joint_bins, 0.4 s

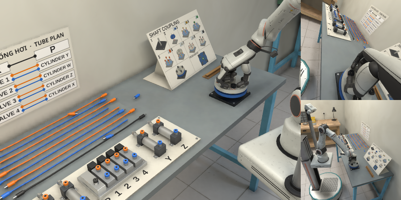R joints 26 11 123 28 67 -141, 483 -56 77, 1 0 -100, 40 92 1, 18, tips 24 39 155, 24 95 157, 9 62 105, -14 57 94, -30 55 85. Torso joints 516. Base. Camera -447 868 880, 73 -39 -56, -50 -87 -4

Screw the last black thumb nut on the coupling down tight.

128 128 128 128 128 128 21 128 131 128 128 124 128 128 128 128 128 128 128 128 128 128 128 128 128 128
